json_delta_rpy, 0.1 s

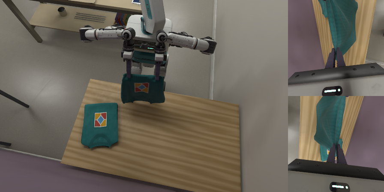R 446 -68 410, 55 4 -83, 83 6 55, 7. L 432 112 409, 55 4 -83, -83 -6 -56, 7. Base. Camera 976 121 1384, -38 -7 -92, -17 99 0

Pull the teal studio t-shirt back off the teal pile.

{"right": {"position": {"x": -6.1, "y": 1.0, "z": -1.7}, "rotation": {"roll": -0.2, "pitch": 1.5, "yaw": -0.2}}, "left": {"position": {"x": -5.3, "y": 1.1, "z": -1.9}, "rotation": {"roll": -0.2, "pitch": 1.5, "yaw": -0.5}, "grip": 0.04}}
